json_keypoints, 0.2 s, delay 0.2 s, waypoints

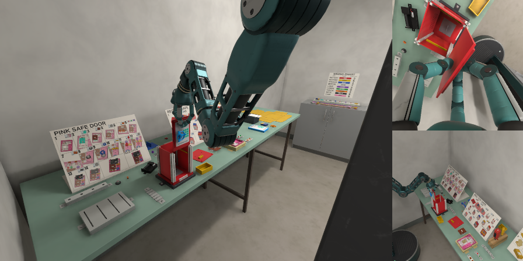R 524 -113 308, 4 -1 -100, -99 -13 -4, 4, tips 0 -17 152, 6 4 151, -6 3 151. Base. Camera -96 319 559, 72 -60 -35, -63 -77 1
{"arm": {"points": [519.4, -112.4, 427.5, 535.6, -111.6, 308.0, 512.0, -114.8, 307.1], "thumb": [0.0, -16.5, 152.0], "index": [6.3, 3.6, 150.7], "middle": [-6.0, 3.5, 151.4]}, "base": [0.0, 0.0, 0.000]}

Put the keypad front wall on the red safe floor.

{"arm": {"points": [518.9, -113.0, 414.2, 533.1, -112.5, 294.6, 513.3, -115.2, 293.9], "thumb": [0.0, -3.5, 145.5], "index": [-6.3, -3.8, 142.5], "middle": [8.8, -5.3, 141.6]}, "base": [0.2, 0.0, -0.001]}
